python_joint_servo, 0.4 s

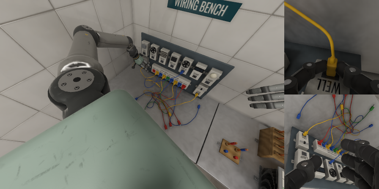R joints 131 41 -108 109 -58 36 22, 503 -73 1298, 5 44 -89, -87 46 18, 27, tips 0 -23 145, 23 21 146, 0 21 146, -23 21 146. L joints 83 74 -112 71 -36 11 16, 570 614 940, 43 -6 -90, -20 97 -16, 7, tips 0 14 143, 23 -78 145, 0 -11 146, -23 -78 145. Torso joints 859. Base. Camera 97 55 1572, 35 42 -84, 77 -64 0
right.servo_j([2.278, 0.707, -1.890, 1.909, -1.007, 0.634, 0.389])
right.gripper.move(0.027)
right.move_thumb(0.000, -0.023, 0.145)
right.move_index(0.023, 0.021, 0.146)
right.move_middle(0.000, 0.021, 0.146)
right.move_ring(-0.023, 0.021, 0.146)
left.servo_j([1.444, 1.298, -1.951, 1.232, -0.634, 0.184, 0.281])
left.gripper.move(0.007)
left.move_thumb(0.000, 0.014, 0.143)
left.move_index(0.023, -0.078, 0.145)
left.move_middle(0.000, -0.011, 0.146)
left.move_ring(-0.023, -0.078, 0.145)
torso.move(0.859)
base.move(0.000, 0.000, 0.000)

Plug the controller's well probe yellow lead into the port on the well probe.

right.servo_j([2.280, 0.711, -1.889, 1.914, -1.008, 0.634, 0.391])
right.move_thumb(0.000, -0.023, 0.144)
right.move_index(0.023, 0.022, 0.146)
right.move_middle(0.000, 0.022, 0.146)
right.move_ring(-0.023, 0.022, 0.146)
left.servo_j([1.451, 1.311, -1.946, 1.251, -0.638, 0.176, 0.278])
left.gripper.move(0.008)
left.move_thumb(0.000, 0.014, 0.142)
left.move_middle(0.000, -0.012, 0.145)
left.move_ring(-0.023, -0.078, 0.146)
